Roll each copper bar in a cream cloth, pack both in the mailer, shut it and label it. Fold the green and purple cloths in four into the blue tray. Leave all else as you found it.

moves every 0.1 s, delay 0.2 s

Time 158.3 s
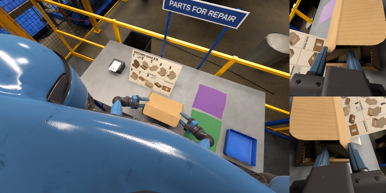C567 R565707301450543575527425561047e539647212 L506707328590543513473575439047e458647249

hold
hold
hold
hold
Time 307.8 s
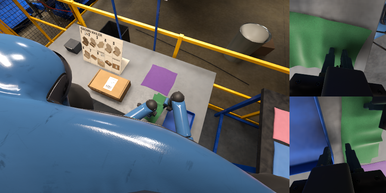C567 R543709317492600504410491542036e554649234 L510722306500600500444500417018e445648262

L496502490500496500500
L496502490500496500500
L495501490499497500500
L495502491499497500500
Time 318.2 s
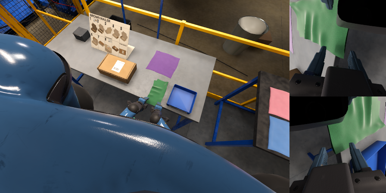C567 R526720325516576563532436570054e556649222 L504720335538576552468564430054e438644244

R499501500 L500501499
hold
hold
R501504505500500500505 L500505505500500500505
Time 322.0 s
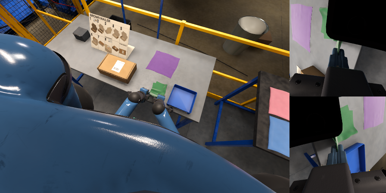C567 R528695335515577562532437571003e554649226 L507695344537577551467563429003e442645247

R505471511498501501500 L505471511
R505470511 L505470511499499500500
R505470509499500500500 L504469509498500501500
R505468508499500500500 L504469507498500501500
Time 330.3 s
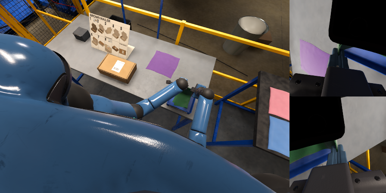C567 R593692349509583555537446575003e560648241 L571692359531584545463554424003e486642289

R495488489 L495487489498500500500
R494483487498500501500 L493484486498500501500
R493481486 L493482485498500501500
R493482485498500501500 L494481485
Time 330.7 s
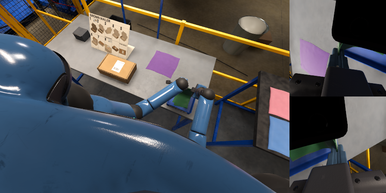C567 R591689346509583555537446576003e559648239 L570689356531584544463553424003e484643287

R494483485 L494482485498500501500
R494482486498499501500 L494482486498500501500
R493482486497499501500 L494482486497500501500
R493481486497500501500 L493482485497500501500
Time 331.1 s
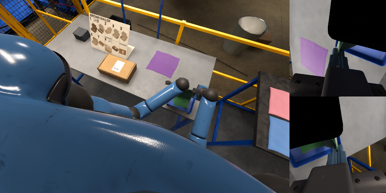C567 R589681340508585553538449577003e558649235 L567680350530586542463551422003e482644285

R493481486497500501500 L493481485497500502500
R493481486496500502500 L493480486496500502500
R493481485496500502500 L494480486496500502500
R494482485496500502500 L494482486496500502500
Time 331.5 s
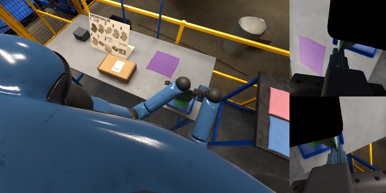C567 R586673333506587549538452579003e557649233 L564672343528588539462547420003e481645283

R493484485496500502500 L493484485496500502500
R492486484496500502500 L492486483496500502500
R491488481496499501500 L491488481497500502500
R490489479497499501500 L490489480497500502500
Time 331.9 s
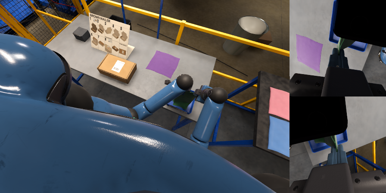C567 R583665327504590544539458582003e557649234 L561664337526591533461542418003e482645283

R489492479497500502500 L489493479497500502500
R489497479497500502500 L490497478497500501500
R491501481497500501500 L491500481497499501500
R492502484 L492502484
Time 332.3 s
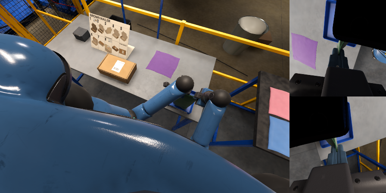C567 R578660318502592540540463584003e556649230 L557660328524593529460537416003e480645281

R494502488 L494502488
R496502492 L495503492
R498501496 L498501496
R499500499499500501500 L500500499499500500500
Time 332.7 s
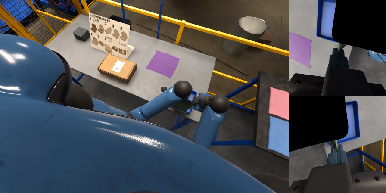C567 R575661311501593537540465585003e554649224 L553660320523593527460535415003e477646278

hold
R501500501500500500500
hold
hold
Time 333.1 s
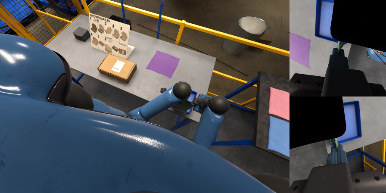C567 R574661309500593537540466585003e554649224 L553660319523594527460534415003e476647278

R499500499
hold
hold
hold
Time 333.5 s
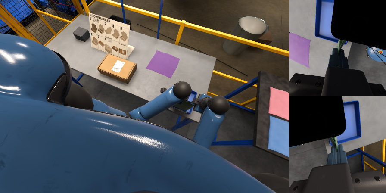C567 R574661310500593537540466585003e554649223 L553660319523594527460534415003e476647278

hold
R500504501 L500504500
R501507502 L500508501
R502509504 L502509505
R504510508 L504509509501501500500
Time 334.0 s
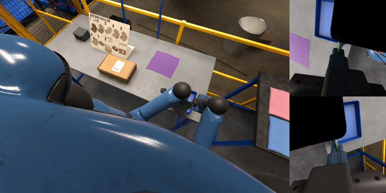C567 R574663310500593537540466585003e554649223 L553662320523594527460534415003e476647278

R506508513500500499500 L506508513
R507507516 L507507515500500500500
R507508516 L507508515
R506510514 L506510514
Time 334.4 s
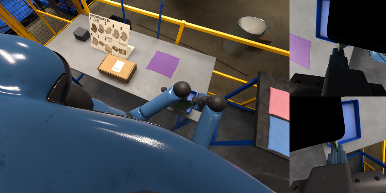C567 R576666314501593537540466585003e554649225 L555666324523594527459534415003e476647278

R506510512 L505511513
R506511511 L505511511
R505511512 L506511511
R505511512 L506511512
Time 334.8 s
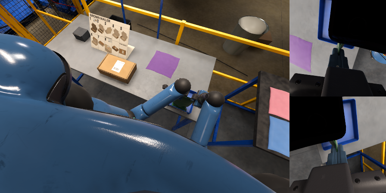C567 R579671320501593537540466585003e556649229 L558670330523594527460534415003e478646281

R506512512 L505511512
R506512512 L505512512
R505512511 L505512512
R505512511 L505512512
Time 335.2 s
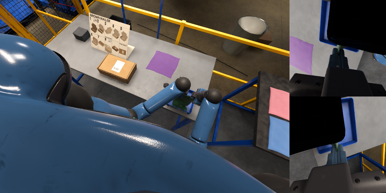C567 R582677326501593537540466585003e557649232 L560676335523594527460534415003e480645283

R506511511 L505511511
R506511512 L505511511
R505512512 L506512512
R505513512 L506513512
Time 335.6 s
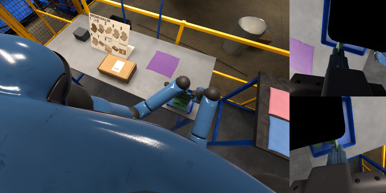C567 R584682331501593537540466585003e558648236 L563681341523594527460534415003e482644285

R506513512 L505513512
R506513512 L505513512
R505512512 L506512512
R505511512 L505511513
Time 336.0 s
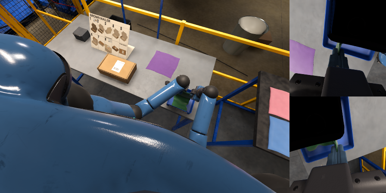C567 R587688337501593537540466585003e560648240 L565687346523594527460534415003e485643287

R506509513 L506508513
R506506513 L506506513
R506504514 L506504514
R507502514 L507502514
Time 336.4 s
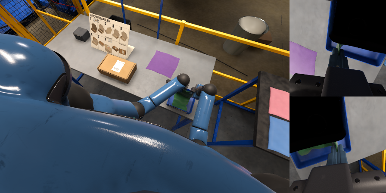C567 R589693342501593537540466585003e562647245 L568692352523594527460534415003e488641291

R507501515 L507501515
R507501515 L507501515
R507500516 L507500516
R507500516 L507500516
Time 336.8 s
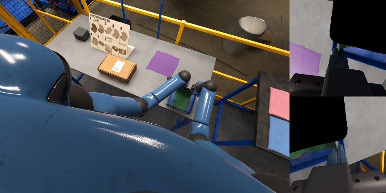C567 R592694349501593537540466585003e564645252 L571693359523594527460534415003e492638295

R507500515 L506500515
R506500513 L506500513
R505499509 L505500509
R503499505 L503499506
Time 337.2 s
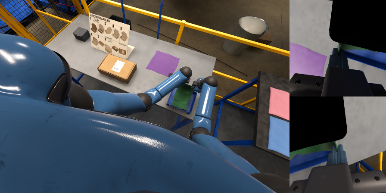C567 R595694356501593537540466585003e567642258 L574693366523594527460534415003e497634300

R501499503
hold
hold
hold
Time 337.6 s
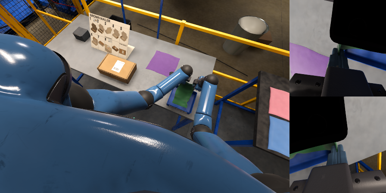C567 R596694358501593537540466585003e568640262 L575693368523594527460534415003e499631303

R499500497501500500500 L498500497
R497500493 L497500494
R496500489501500500500 L496500490501500500500
R494499487501500500500 L495500487502500499500
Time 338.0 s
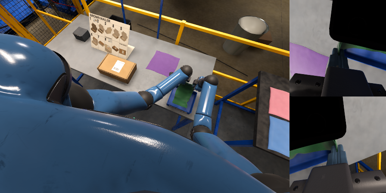C567 R596694357501593538540465585003e568641261 L574693367523594527460534415003e498632302

R494500486502500500500 L494501486
R494501486502500499500 L494501486501500499500
R494502486502500499500 L494502486502500499500
R494502487502500499500 L494504487502500499500
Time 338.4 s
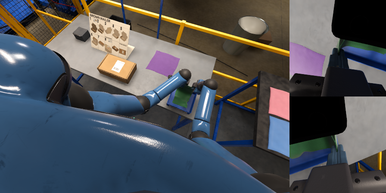C567 R594694352501592540540463584003e566644255 L572694362524593529460537416003e495636298

R495503487502500499500 L495504487502500499500
R495504487502500499500 L495504486502500499500
R495505487502500499500 L495505487502500499500
R495506487502500498500 L495506488502500498500
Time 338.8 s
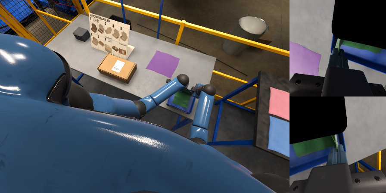C567 R591695346503590543539460583003e562646247 L570695356526591532461540417003e490640292

R495507488 L496507488502500498500
R495507488502500499500 L495507488502500499500
R496507489502500499500 L495509488502500499500
R496509488502500499500 L496509489502500498500
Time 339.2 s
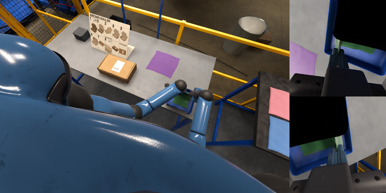C567 R589698340505589545538457582003e560648240 L568698350527590535462543418003e485643288

R496510489502500498500 L496510489
R496510490502500498500 L496510490502500499500
R496510490 L496510490502500499500
R496510491501500499500 L496511491501500499500
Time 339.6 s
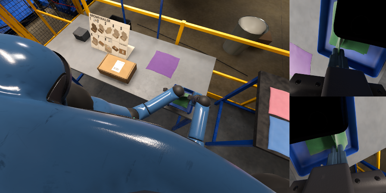C567 R587702335507588548537453580003e557649233 L566702345529588537463546420003e480645284

R496512491502500499500 L496512491501500499500
R496512491 L497512492501500499500
R497512492501500499500 L497512492502500499500
R497512493502500499500 L497513492502500499500
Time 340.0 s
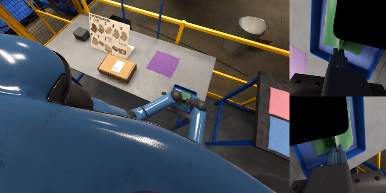C567 R586708331508586550536451579003e555649227 L564707341531587539464549421003e477646281

R497513493502500499500 L497513493
R498513494 L497513494501500499500
R498512495501500499500 L498512495502500499500
R498511495501500499500 L499510496
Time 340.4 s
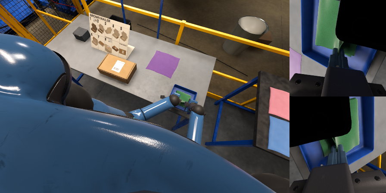C567 R585713328509585552536449578003e554649224 L563713338531586541464551422003e475647279

R499507497 L499507497501500499500
R500504498501500500500 L499505498
R500502499
hold
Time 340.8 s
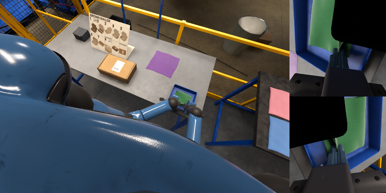C567 R584717327510584553535447577003e553649222 L563717337533584543465553423003e474647278

hold
hold
R500500500500500500510 L500500500500500500514
L500500500500500500510
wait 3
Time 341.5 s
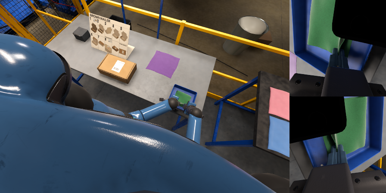C567 R584718327510584553535447577003e553649222 L563718336533584542465553423003e474647278

hold
R500499500499500500503 L500499500499500501503
R499498499496501501500 L500498499496500502500
R499497499492501503507 L499496499492500503510
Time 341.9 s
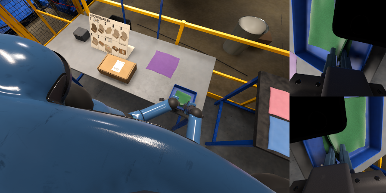C567 R584718327510584553535447577016e553649222 L562718336533585542465552423013e474647278

R499496498488500505500 L499496498489500505500
R498496497486500506505 L498496496487501506505
R498496496485500507500 L498495495485501507500
R498494496486500506503 L498494496486500506503
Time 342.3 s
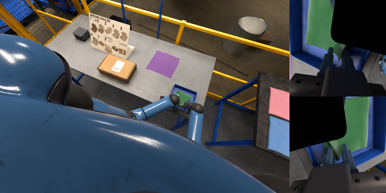C567 R584716326506591541538460583028e555649226 L562716336527591531462540416027e477646280

R499491497489500505500 L499491498489500505500
R499488499492500504500 L499488499492500504500
R499485502493500503500 L500485502494500503500
R499483505494500503503 L500484504495500503503
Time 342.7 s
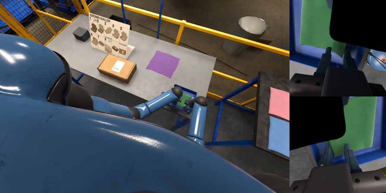C567 R583713324498597523541480589031e558649235 L561713334520597513459520411030e482644285

R500483506495500502500 L500484506495500503500
R500484506496500502500 L500484507495500502500
R500485506497500502500 L499485506496500501500
R500486506497500501500 L498485507498500501500
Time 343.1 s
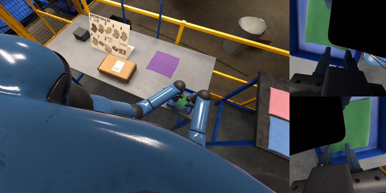C567 R583706326494599515542489590034e560648241 L561706336516599505458511410033e485642289

R500486506497500501500 L497485508498500502500
R500487506497500501500 L496487508497500502500
R500488506498500501500 L496489508
R500491506499500501500 L497491507499500500500
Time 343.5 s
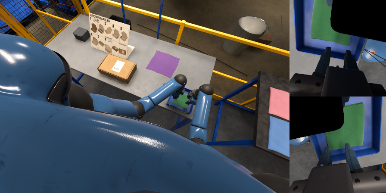C567 R583700329492599511542494591034e562646247 L560700340514599501458506409033e487641292

R500494504499500501500 L498494504499500501500
R500497501 L499497502499500501500
R500498500
L500499500
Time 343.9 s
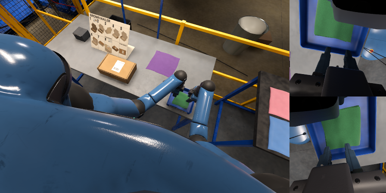C567 R583696331491599508542496591034e563645250 L559696342513599498458504409033e488640294

hold
hold
B501501500
B504502500
B508505500
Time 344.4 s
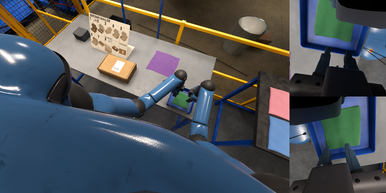C567 R583696331491599508542496591034e563645251 L559696342512599498458504409033e489640294

B512507500
B517510500
B521512500
B524514500
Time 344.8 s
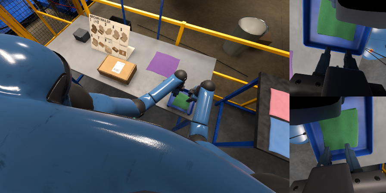C567 R583696332491599509542496591034e563645252 L559696343512599498458504409033e488640295

B526515500
B529517500
B532518500
B534520500
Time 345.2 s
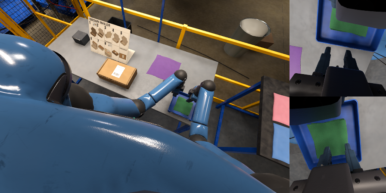C567 R583696331491599509542496591034e563645251 L559696342512599498458504409033e489640294

B534520500
B535521500
B535521500
B535520500
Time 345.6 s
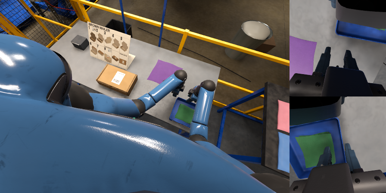C567 R583696331491599509542496591034e563645251 L559696342512599498458504409033e488640294

B534519500
B533519500
B531518500
B528517500
